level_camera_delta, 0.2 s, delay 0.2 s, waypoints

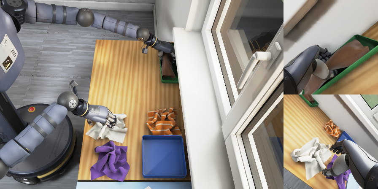R -126 972 564, 0 100 0, 98 0 18, 70, tips 15 4 125, 21 89 126, 4 89 125, -12 90 121, -27 91 108. L 210 1057 1023, 31 95 -4, -94 31 13, 39, tips 15 -20 125, 21 -74 125, 4 -74 125, -13 -74 122, -27 -77 109. Base. Camera 1846, 4 80 59, 100 -5 0

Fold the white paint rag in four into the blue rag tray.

R500500500501500500501t500500500i500500500m500500500r500500500l500500499 L499492500499500499509t500505500i500495500m500495500r500496500l500495500
